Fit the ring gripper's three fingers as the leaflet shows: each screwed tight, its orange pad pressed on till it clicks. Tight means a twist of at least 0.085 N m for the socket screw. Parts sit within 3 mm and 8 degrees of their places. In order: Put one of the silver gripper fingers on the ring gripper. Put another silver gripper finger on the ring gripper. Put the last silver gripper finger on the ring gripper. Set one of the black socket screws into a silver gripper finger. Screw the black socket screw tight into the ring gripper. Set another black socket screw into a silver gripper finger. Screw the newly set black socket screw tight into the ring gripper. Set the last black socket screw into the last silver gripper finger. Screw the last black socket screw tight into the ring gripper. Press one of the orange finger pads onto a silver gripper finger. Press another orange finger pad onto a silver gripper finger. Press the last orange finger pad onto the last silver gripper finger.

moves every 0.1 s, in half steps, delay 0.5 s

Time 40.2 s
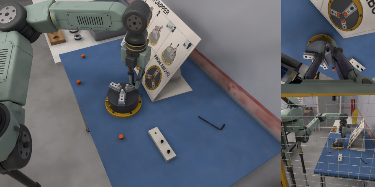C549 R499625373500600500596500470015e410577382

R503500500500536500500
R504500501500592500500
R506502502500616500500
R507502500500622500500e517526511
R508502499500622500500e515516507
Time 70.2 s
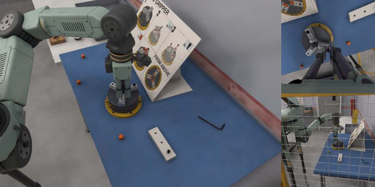C549 R489620355500600500513500401009e408584384

R500512500
R500512500
R500512500
R500512500
R500512500
R500510500
R500506500
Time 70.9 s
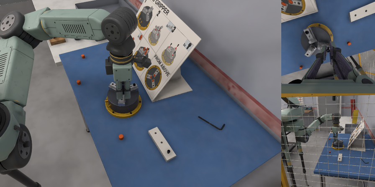C549 R489622355500600500513500401009e408585385

hold
R500502500
hold
hold
R500502497500550500500e498492496
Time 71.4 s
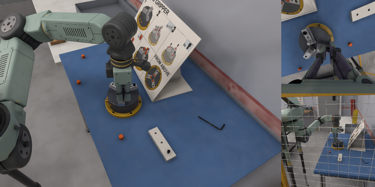C549 R489625355500600500513500401009e407587385

R499502494500600500500e496486495
R498502493500622500500e496488495
R496502495500622500500e500500500
R496502495500620500500e499504502
R494502495500620500500e497502500
R494502498500622500500e494504501
R493502500500622500500e491498498
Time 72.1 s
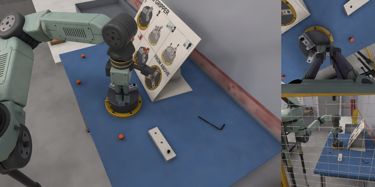C549 R489625354500600500478500402009e407585385

R493502500500622500500e491498498
R493502502500616500500e494504501
R496502502500580500500
R499502502500534500506
R503502500500466500500
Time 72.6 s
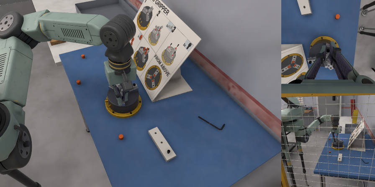C549 R488625353500600500403500477009e406586385

R506502499500408500500e486448479
R506498499500384500500
R506498499500378500500e492458481
R506498502500376500500e504494498
R508500503500378500500e506502502
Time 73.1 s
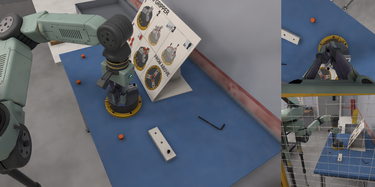C549 R487625353500600500416500554010e405587385

R506500505498380499500e503498500
R505500504500380500500e502500501
R502500507500380500500e502504501
R502500507500386500500e498500499
R501498506500420500500
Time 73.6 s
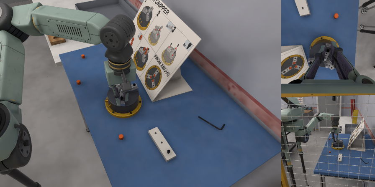C549 R488625353500600500409500459015e403577381

R499498502500466500492
R500500497500534500500
R499502494500590500500
R498502493500616500500
R498502493500624500500e512538517
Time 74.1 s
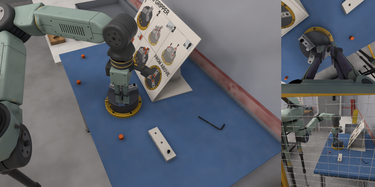C549 R489625354500600500493500400015e404577381

R496502495500624500497e501514506
R495502496500622500500e498508503
R494502498500624500500e493502500
R494502498500622500500e491496498
R493502500500620500500e496508502
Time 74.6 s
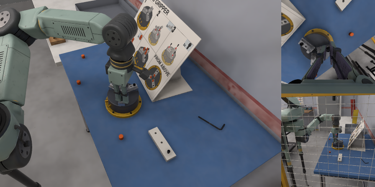C549 R489625354500600500458500409009e406583384

R494502501499616502500e494504501
R496502502499578502500e494496498
R497502500500532500506
R501502498500466500500
R504500498500410500500
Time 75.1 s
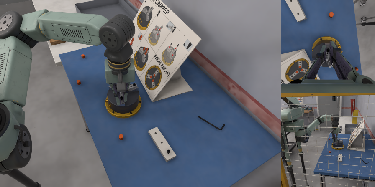C549 R488625353500600501400500499009e406585384

R507498498500382500500
R507498500500376500500e495464484
R508500503500378500500e504494498
R506500505500380500500e506508505
R505500504500380500500e502500501
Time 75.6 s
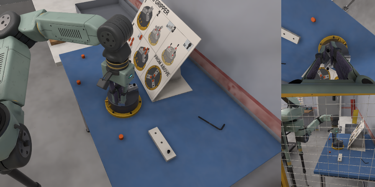C549 R487625353500600500411500545014e404584384

R505500504500380500500e500498500
R502500507500380500500e500504503
R502500507500386500500e497496498
R501500506500418500500e495494496
R499500502500466500492e500506503
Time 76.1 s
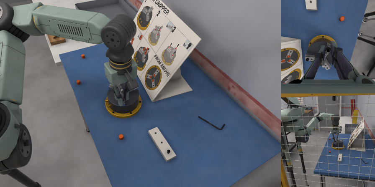C549 R489625353500600500420500440015e404577381

R500500497500534500500
R499500494501590498500
R498500493500618500500
R498500493500622500500e511530511
R496500495500622500497e497502500
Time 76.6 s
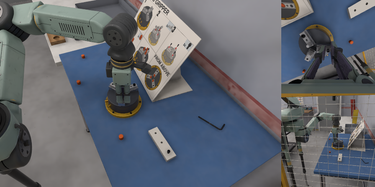C549 R489625355500600500506500400015e404576380

R494500495500622500500e494496498
R494500498500622500500e494502501
R494500498499624502500e494496498
R493500500499620502500e496508502
R494500501500616500500e494506501
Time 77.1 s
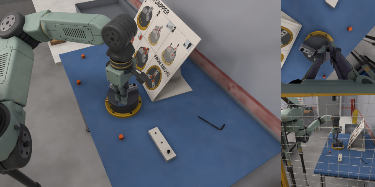C549 R489625353500600500438500421009e407586385

R494500501500580500500
R497500500500534500506
R501500498499466502500e495474491
R504500498500408500500
R507498498500382500500
